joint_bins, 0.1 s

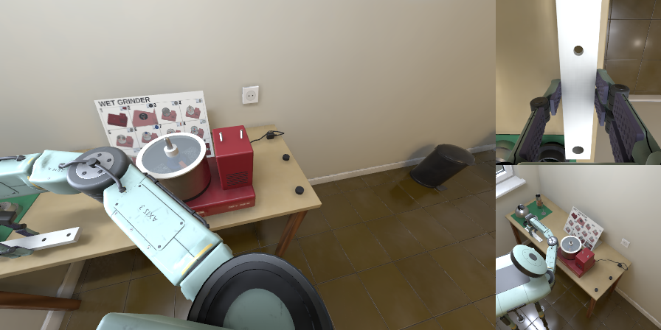R joints -55 99 -94 57 99 -91 1, 303 658 856, 1 0 -100, -93 -36 -1, 39. Torso joints 617. Base. Head 8 47. Camera 235 11 1346, 68 9 -73, 14 -99 0

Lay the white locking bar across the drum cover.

131 134 131 129 132 122 127 58 128 128 128 128 128 128
